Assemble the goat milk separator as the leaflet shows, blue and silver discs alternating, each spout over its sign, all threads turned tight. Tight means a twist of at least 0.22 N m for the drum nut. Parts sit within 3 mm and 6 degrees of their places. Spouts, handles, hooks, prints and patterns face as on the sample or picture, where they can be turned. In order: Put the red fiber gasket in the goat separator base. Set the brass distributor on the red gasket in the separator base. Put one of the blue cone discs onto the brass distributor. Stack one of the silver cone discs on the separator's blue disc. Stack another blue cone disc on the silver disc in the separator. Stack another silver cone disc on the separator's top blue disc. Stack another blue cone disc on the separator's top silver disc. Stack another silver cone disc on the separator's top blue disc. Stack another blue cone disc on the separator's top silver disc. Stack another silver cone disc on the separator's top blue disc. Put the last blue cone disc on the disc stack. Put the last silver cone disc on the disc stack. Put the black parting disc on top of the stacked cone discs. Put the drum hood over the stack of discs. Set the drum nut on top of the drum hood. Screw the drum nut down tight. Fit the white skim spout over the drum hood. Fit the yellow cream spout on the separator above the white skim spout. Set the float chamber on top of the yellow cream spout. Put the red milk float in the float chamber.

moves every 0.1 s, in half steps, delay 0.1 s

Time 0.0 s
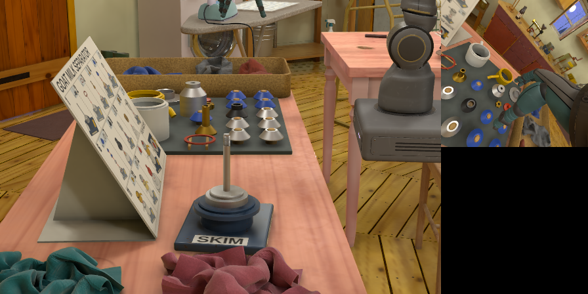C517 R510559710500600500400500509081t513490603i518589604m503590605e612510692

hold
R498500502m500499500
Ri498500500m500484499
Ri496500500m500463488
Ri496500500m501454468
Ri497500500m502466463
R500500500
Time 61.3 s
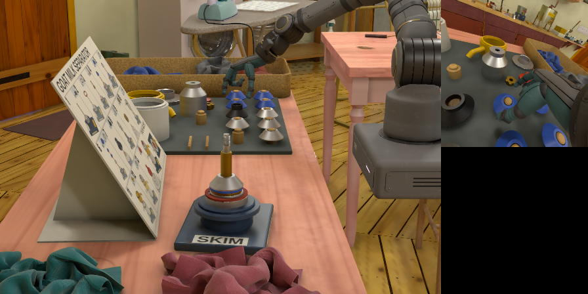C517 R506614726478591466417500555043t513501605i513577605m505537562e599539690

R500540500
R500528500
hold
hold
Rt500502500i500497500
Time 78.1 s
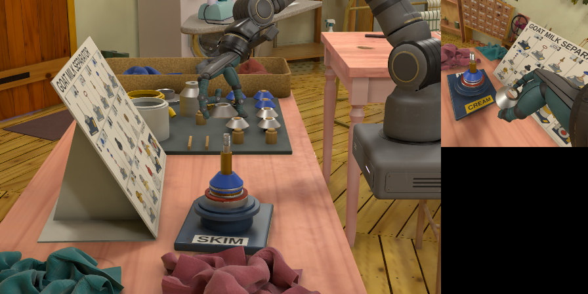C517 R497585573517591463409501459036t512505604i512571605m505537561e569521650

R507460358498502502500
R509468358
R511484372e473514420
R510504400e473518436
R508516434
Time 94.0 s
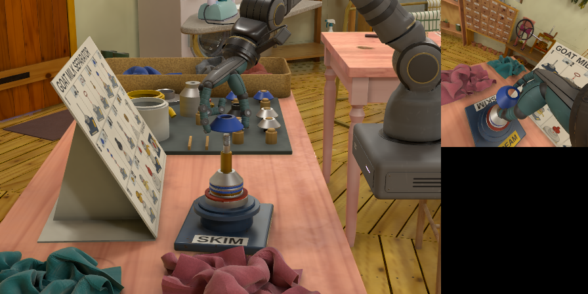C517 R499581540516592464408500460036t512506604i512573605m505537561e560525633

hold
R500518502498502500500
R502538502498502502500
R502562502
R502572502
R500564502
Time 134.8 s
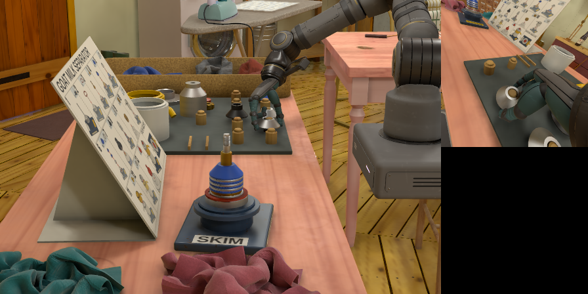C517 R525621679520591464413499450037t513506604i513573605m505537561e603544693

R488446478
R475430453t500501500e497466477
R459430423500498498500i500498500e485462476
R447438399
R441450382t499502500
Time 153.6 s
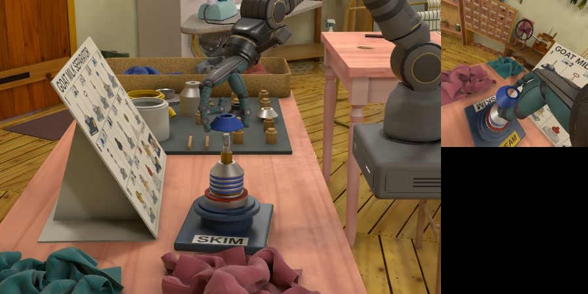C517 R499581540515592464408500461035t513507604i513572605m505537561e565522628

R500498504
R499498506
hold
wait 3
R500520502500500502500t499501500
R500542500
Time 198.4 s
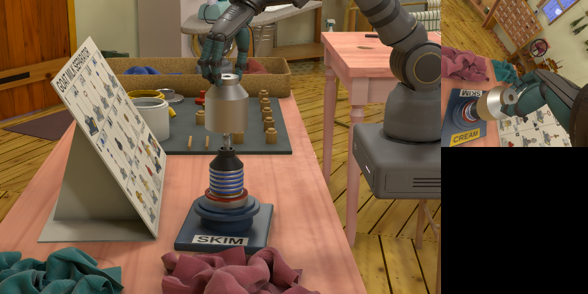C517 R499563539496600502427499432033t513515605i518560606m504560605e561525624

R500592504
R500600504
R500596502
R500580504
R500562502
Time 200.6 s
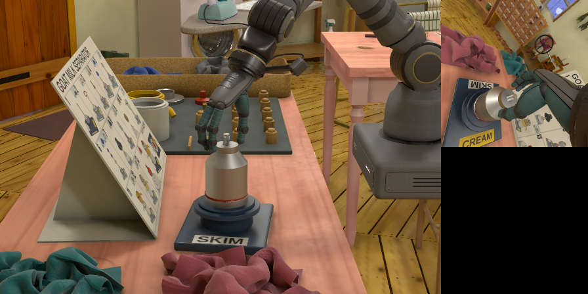C517 R499586540496600501427498432054t512506605i518573606m503572605e559526626

R455480624500512500500t500505500i499497500m500495500
R449498639500512500500m500496500
R449510645500514500500e519486575
R450516647500514498500i500497500e518492573
R452518649500514498500t500507499i500497499m500497499e518496571
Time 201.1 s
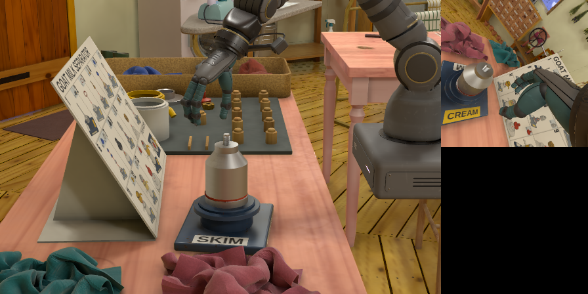C517 R491583561496600501423498437047t513510605i517570606m503568605e563522637

R456520650500514498500t500501500i500500499m500499500e518498567
R458522650500514498500t500499500i500499500
R462522651500514500500m500501500
R466522653500514500500i500499500m500501500
R470520654500514500500
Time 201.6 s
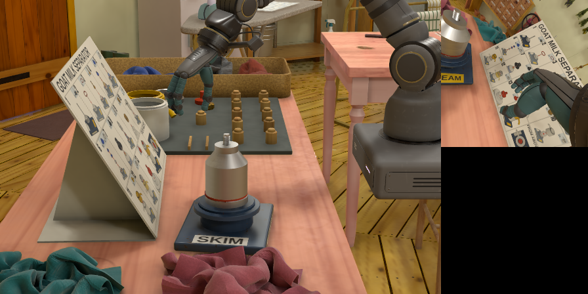C517 R482587590497600501417499444043t513512605i517568605m503567605e566522650

R472520654500516500500
R476520654500516498500
R480522653500514498500e518524567
R484522653500514498500e518528569
R486522655500514500500
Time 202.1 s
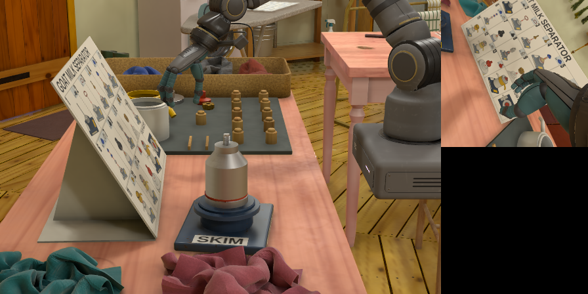C517 R477591620498600501412499453044t512511605i517567605m503568605e570524662

R490520656500516500500
R494522654500514500500
R498522655500514500500
R502522655500514500500
R506522656500514500500
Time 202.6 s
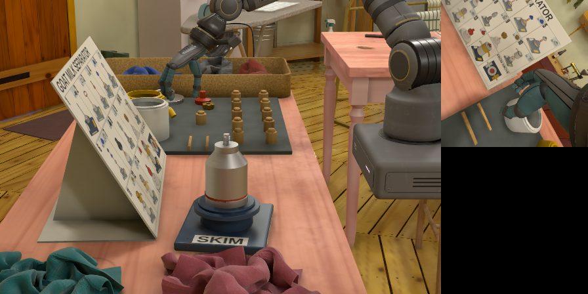C517 R475596653498600501407499462044t512511605i517567605m503568605e575532677

R508522654500516498500
R512522654500516498500
R516522655500516498500e519546547
R520522653500514500500
R524522652500514500500
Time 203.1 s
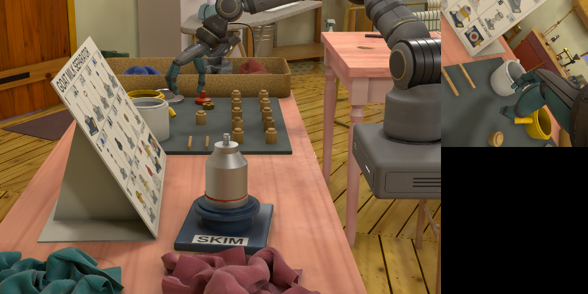C517 R477600680499600501404499471044t512511605i517567605m503568605e578538684

R526522652500514500500
R529522650500514500500
R533524651500514500500
R533530647500514498500
R534538641500514498500
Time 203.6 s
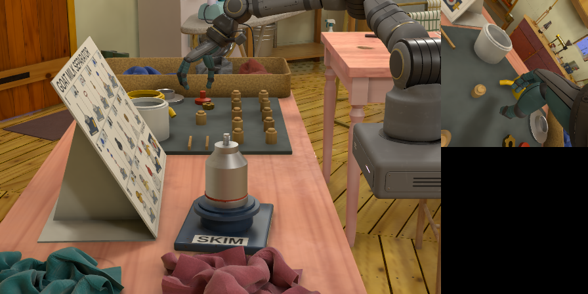C517 R482604710499600500402499480044t512511605i517567605m503568605e580548691

R527546612
R519550579500508500500
R511538544
hold
hold
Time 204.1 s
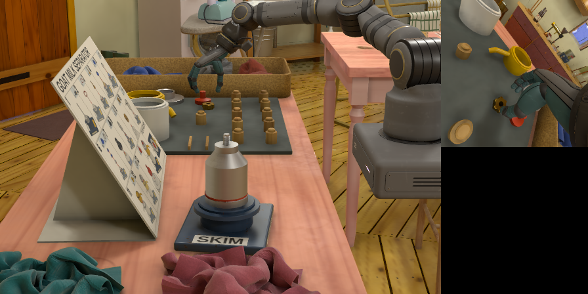C517 R487612731500600500401500487044t512511605i517567605m503568605e577558694

hold
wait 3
R498500498
R498500496
hold
hold
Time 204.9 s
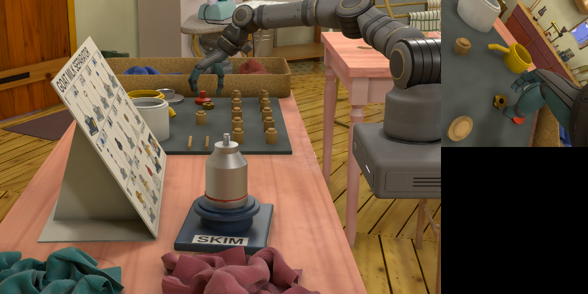C517 R487614732499600500401499487044t512511605i517567605m503568605e577559695

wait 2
R498506500500496500500
R498516500500490498500
R498528498500488498500
R498538498500488498500
R500542498
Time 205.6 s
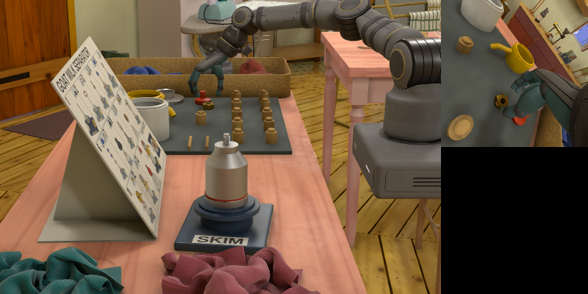C517 R487616732500600500401500483044t512511605i517567605m503568605e576562695

R500540500500496500500
R500530500
hold
hold
Rt500503500i500497500m500497500
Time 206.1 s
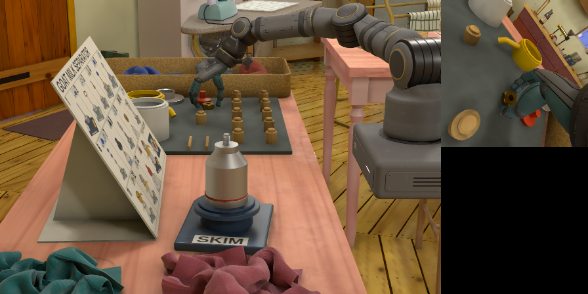C517 R487622732500600500402500480044t512511605i517567605m503568605e575565695

Rt500505500i500495500m500495500
Rt500505500m500495500
Rt500505500i500495500m500495500
Rt500504500i500495500m500495500
Rt500504500i500495500m500495500
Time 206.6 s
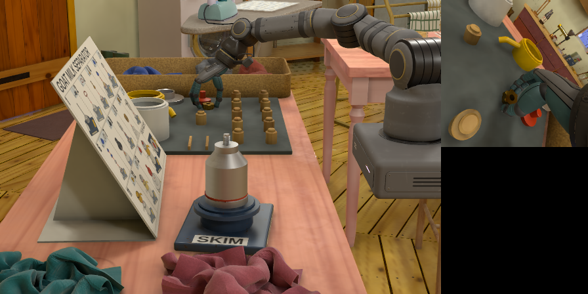C517 R487623732500600500402500480033t513516605i517562605m503562605e575565695

Rt500504500i500495500m500495500
Rt500502500i501500500m500495500
Ri500499500m500499500
Rt500507498i500497499
Rm500500499
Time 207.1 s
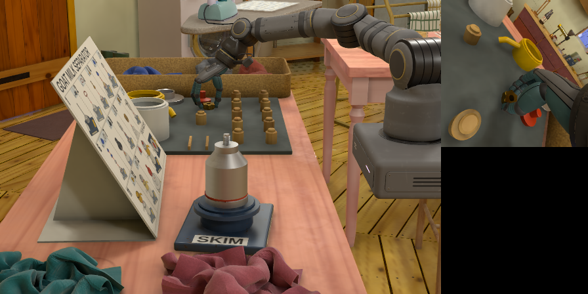C517 R487623732500600500402500480027t513518605i518558605m503557606e575565695

Rt500507499i500495499m500497499
hold
hold
hold
hold
R498484496500498500500
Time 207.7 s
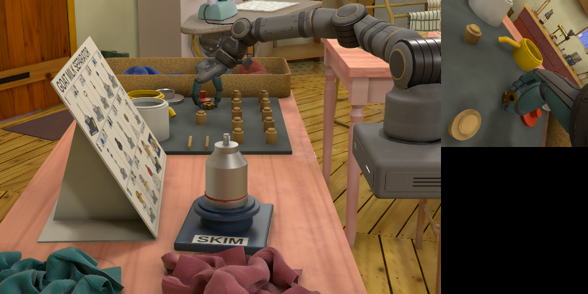C517 R487623732500600500402500480025t512519605i518557605m503557605e575565695

R499470488500494500500
R501454458500482500500e516476502
R503446426500470500500
R502446400500460500500
R504452382500454500500
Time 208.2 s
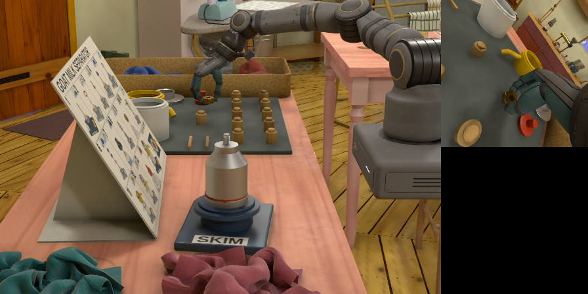C517 R487615723500600500405500468025t512519605i518557605m503557605e578560695

R505460374500450500500
R503466369500450500500
R505468370500448500500e504478496
R505470370498448500500
R505468370498448500500
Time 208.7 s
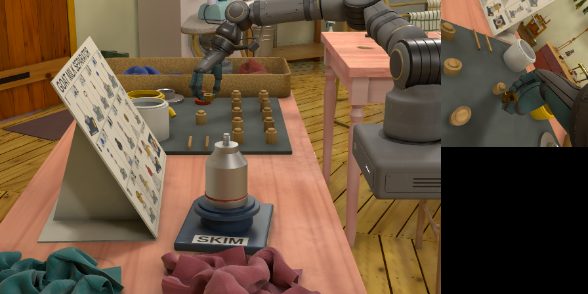C517 R488609700500600501419500441025t512519605i518557605m503557605e581554694

R507468370498448500500
R507468370500448500500
R509468372500448500500
R509468370500448500500
R509468372500450500500e470492484
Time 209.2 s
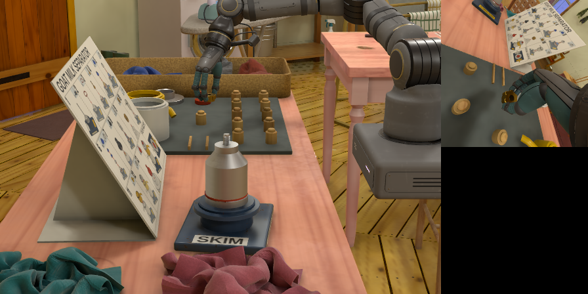C517 R489602673499600501448500415025t512519605i518557605m503557605e578550692

R511468370500448498500
R511468372500450498500
R513468371498448500500
R513468371498448500500
R515468371498448500500
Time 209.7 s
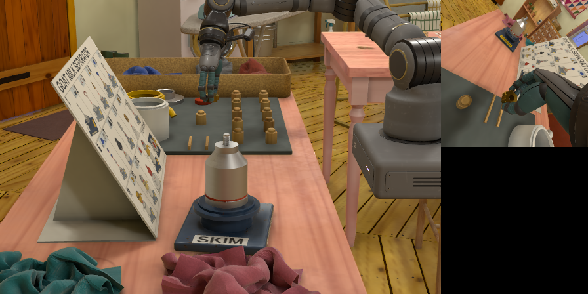C517 R491596647500600500480500402025t512519605i518557605m503557605e571548687

R515470373500450500500
R515470373500450500500e441500455
R515468373500450500500e440502449
R517468371500448500500
R517468371500448500500
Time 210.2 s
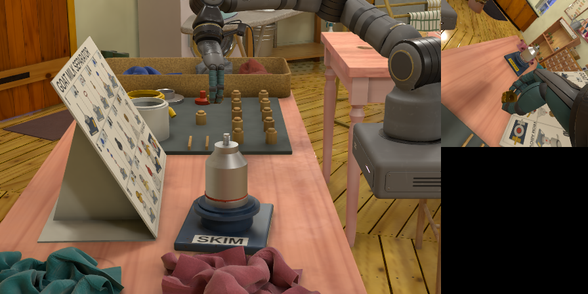C517 R494590624500600501511501401025t512519605i518557605m503557605e562547680

R519468371498448500500
R519468371498450500500
R521468374498450500500
R521468374500450500500
R521468374500448500500
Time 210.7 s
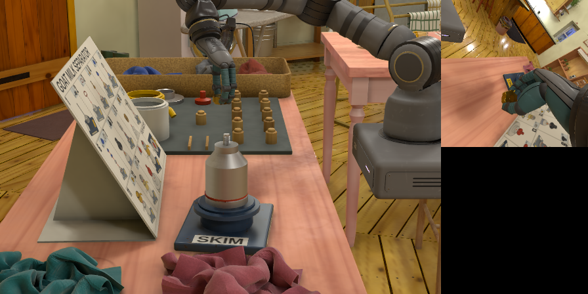C517 R498584597500600500548500412025t512519605i518557605m503557605e548547661

R521470374500448500500
R523472374500450500500
R522476378500452500500
R520486396500458500500
R518496420500468500500
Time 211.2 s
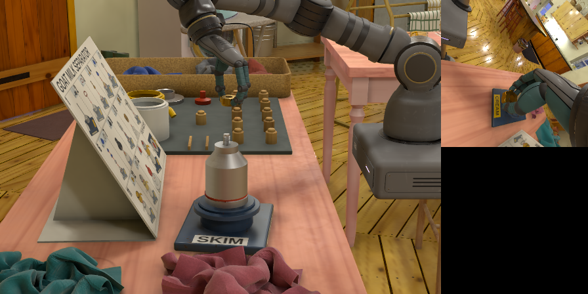C517 R502579572500600500574500433025t512519605i518557605m503557605e541550634

R512502451500480500500
hold
hold
hold
hold
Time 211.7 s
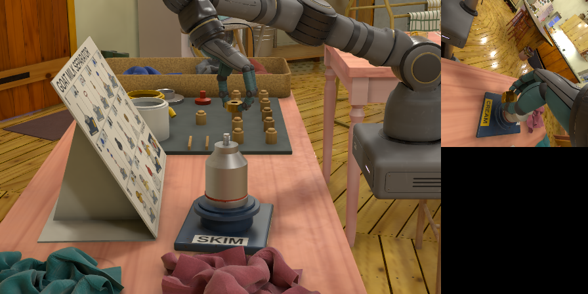C517 R503579566500600500580500440025t512519605i518557605m503557605e541551625

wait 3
R500498504
hold
hold
B501504500
B502516500
R500498500 B504532501
B506545502
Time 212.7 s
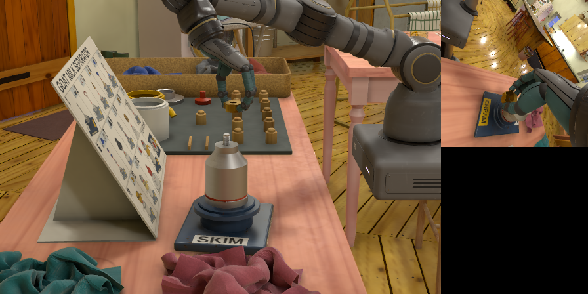C517 R503579563500600500580500440025t512519605i518557605m503557605e541551622

B507550502
B506547501
B504536501
B502519501
hold
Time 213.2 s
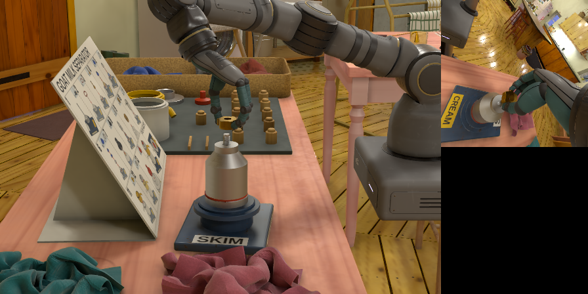C517 R500579539500600501580500440025t512519605i518557605m503557605e538551599

hold
hold
Rt502507499i500497500
hold
hold
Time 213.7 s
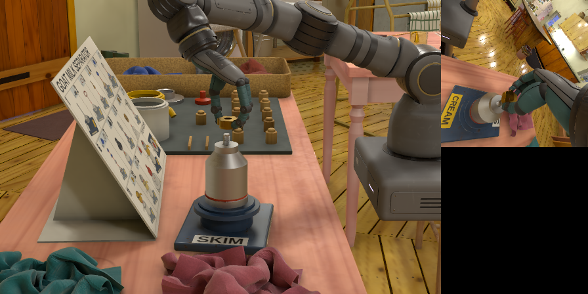C517 R500579539500600500580500440025t513520605i518558606m503557605e538551598

R498514504
R497528506
R497536508498500500500t499506499m500497499
R497532506498508500500
R498520502498546500500
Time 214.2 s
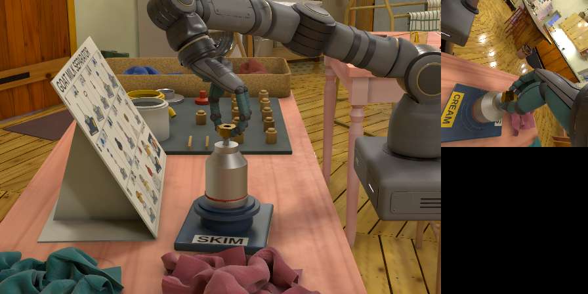C517 R500583540500600500580500440025t513520605i518558606m503557605e537552600

R498510500500590500500
R500502500500628500500
R500500500500646500500e563414629
R498500500498652500500
R498500500496654500500
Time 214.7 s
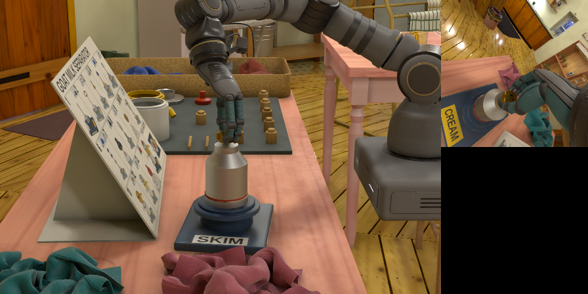C517 R500585539499600501526502403025t513520605i518558606m503557605e541544619

R498502500496654500500
R498504502498652500500
R498504502498650500500
R496502503498648500500
R495496505498650502500
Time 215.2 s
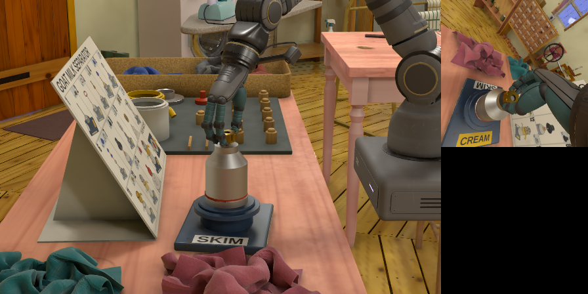C517 R499587539502600502424503435025t511520605i518558606m503557605e569517612

R495488505498652504500
R493486505499654506500
R493488505501656508500t502504499i499495499
R495488505503656506500e437548420
R497490506503656506500e428566412
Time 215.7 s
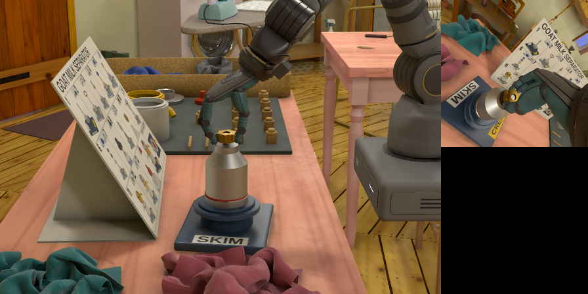C517 R499586540503600499402503522025t513520605i518558606m503557606e572516599

R499492506503654504500e425582408
R501496504504650502500t501506499i500498499m500498499
R503496504502616500500t501503500i500499500m500499500
R504498502502574500500t501500500i500501500m500501500
Rt501499500i500502500m500502500
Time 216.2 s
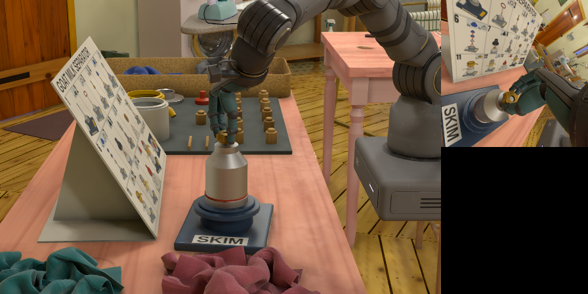C517 R498585540500600499461501592027t512518605i517557606m503557605e558531582

Rt501498500i500502500m500503500
Rt501498500i500503500m500503500
Rt501495500i500506500m500505500
Ri500506500m500506500
Rt500498500
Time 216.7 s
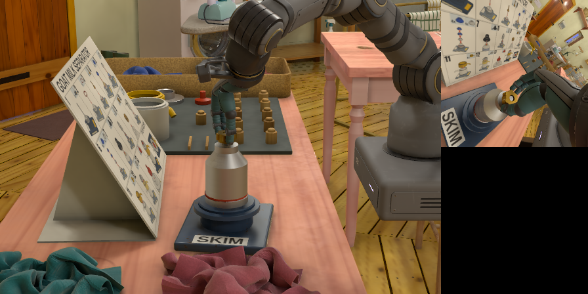C517 R499585540500600500470500596036t513514605i517563606m503562605e557535579

hold
R500498502500480500500
R498498502500436500500
R498498500500392500500
R500498500500364500500
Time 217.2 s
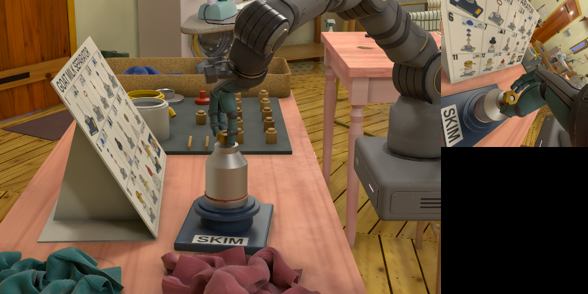C517 R498585540500600500455500589040t513513605i517565606m503565605e558532580

R502498500500352500500
R502498498500348500500
R504498499500346500500
R504500499500348500500e553462577
R504500500498352502500
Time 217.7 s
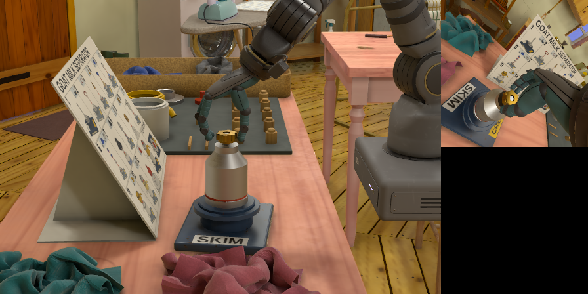C517 R499585540501600500400501510040t513513605i517565606m503566605e571517597

R500500500498356502500
R498498500496358501500e446524596
R498494500496354501500
R496488501494350501500
R498484504492348501500
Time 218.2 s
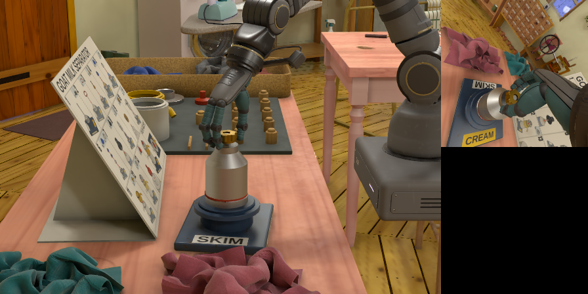C517 R500587539501600503437503422040t513513605i517565606m503566605e568517613

R497486506492346499500
R497492508494346499500
R499500508496346498500t500506500i500496500m500496500
R499504506498346498500t500508500i500494500m500495500
R501504506498356498500i500494500m500495500
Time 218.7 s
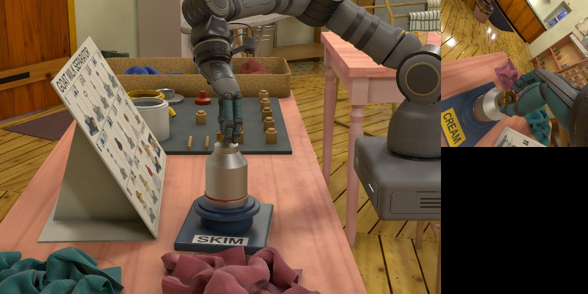C517 R500585540499600501535501406035t513516605i517563606m503563606e544541621

R503504504500394498500t500501500i500494500m500494500
Rt499504499i500497499m500499500
Rt500509498i500495498m500499499
Rt500514497i500494498m500499499
Rt500511497
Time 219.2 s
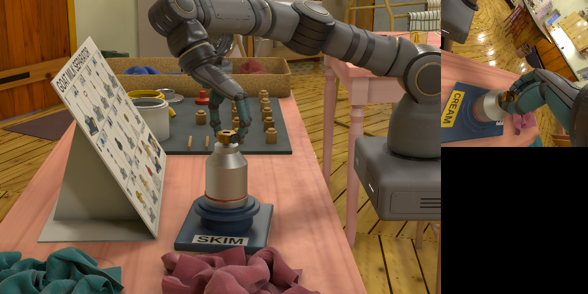C517 R500585540499600500580500440026t514520605i517559605m503558605e537552602

R500498500500510498500t500511498i500493499m500498500
R500498498500550500500i500492499e504482565
R500498498500594500500t500510498i500493499
R500498498500630500500t500509498i500494499
R500498498498646500500t500508498i499495499m500499499
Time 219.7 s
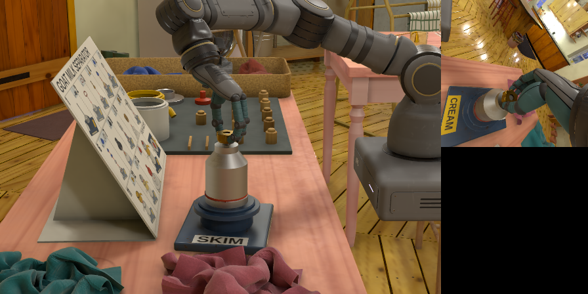C517 R500585540499600501552501414025t513521605i518558605m503558605e539547615

R498498498496652500500t500509498
R498500500496652500500t501510497i499494498
R498502500496652500500t501512497i500493498
R498504500498652500500
R496502501498650500500i500494499m500498500
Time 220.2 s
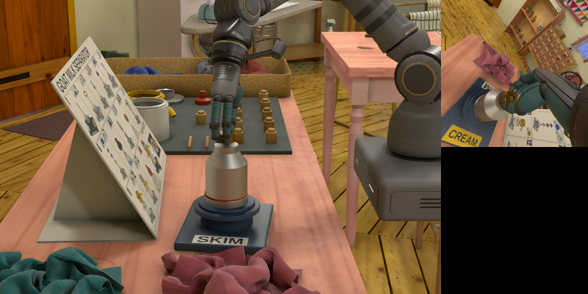C517 R500585539500600501463501407025t512520604i518558605m503558604e555528623

R496500503498648500500t503511498
R496496503498648502500
R496494503498648504500e526494425
R494494503500650504500
R493496505501652506500t503509498i499491498m500496498
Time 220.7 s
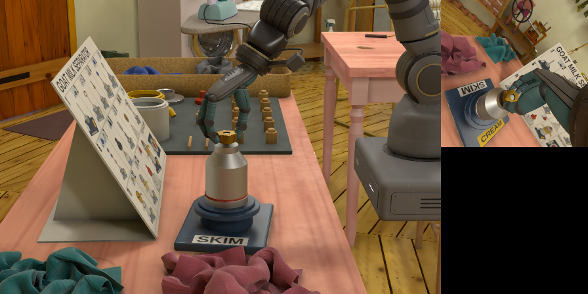C517 R499586540503600500400503491025t513522604i518559605m503559605e574515601

R495496505501654504500
R495496505503654504500
R497498506502654502500
R501498506504650502500t502509498i500495499m500499500
R501498504504616500500t501504499i500499499m500500501
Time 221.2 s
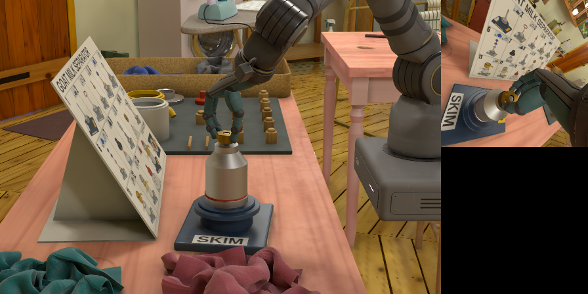C517 R498585540500600499441501581025t513519605i518557605m503557604e561527585

R501498504504574500500t501500500i500501500m500501500
R502498502502536500500t501500500i500502500m500502500
Rt501499500i500503500m500503500
Rt501499500i500503500m500503500
Rt501495500i500505500m500505500
